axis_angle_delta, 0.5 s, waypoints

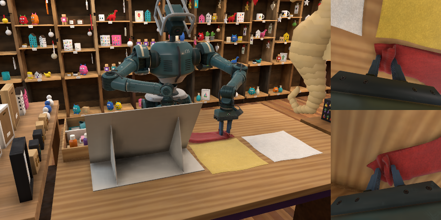R 436 -170 16, 0 0 -100, 83 56 0, 29. L 571 86 15, 0 -2 -100, -1 -100 2, 29. Base. Camera 1633 -565 560, -90 29 -33, 31 95 -1

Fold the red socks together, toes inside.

right position: 0.8 0.6 -0.4; rotation: -0.78 0.63 -0.01 0.6; gripper: 0.7
left position: 0.0 -1.0 -0.4; rotation: 0.83 0.53 0.16 0.6; gripper: 0.8
base: 0.0 0.0 0.0
